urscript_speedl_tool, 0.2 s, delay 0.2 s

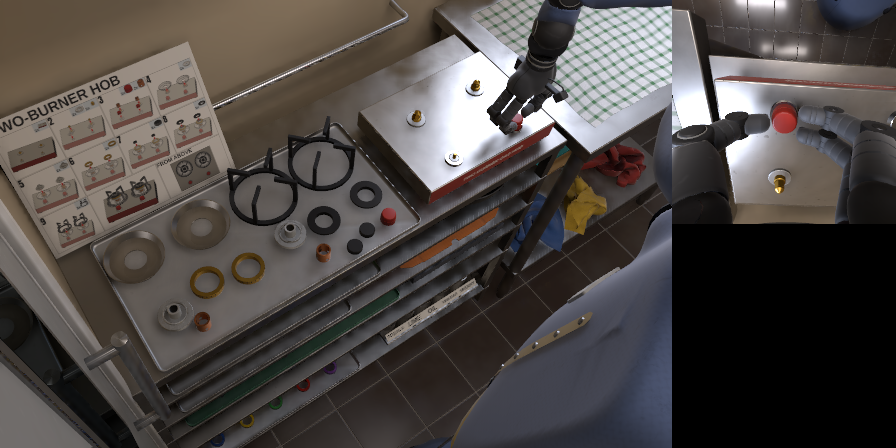R 453 1142 997, 0 100 0, -83 0 -56, 32, tips 0 -28 159, 15 26 160, -15 27 161. Base. Camera 1229, 4 85 53, 100 -4 0

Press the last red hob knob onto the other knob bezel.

speedl(in_tool([-0.003, 0.002, -0.041, 0.00, 0.00, 0.00]), a=5)
rq_move(199)
set_thumb([0.000, 0.000, 0.000])
set_index([0.000, 0.000, 0.000])
set_middle([0.000, 0.000, 0.000])
set_base([0.000, 0.000, 0.00])
